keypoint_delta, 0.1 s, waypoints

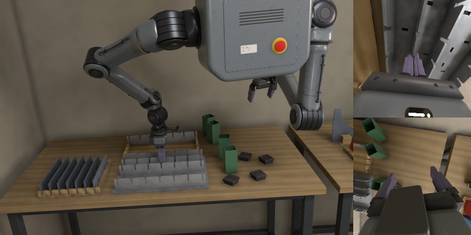R 354 490 1545, -12 90 42, 95 -2 32, 94. L -119 696 1379, 0 100 0, -2 0 -100, 5. Base. Camera 742, -3 34 94, 100 8 0

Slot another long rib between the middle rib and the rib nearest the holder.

R500500501501501497501501498 L500499500500501481499500519 B500500500
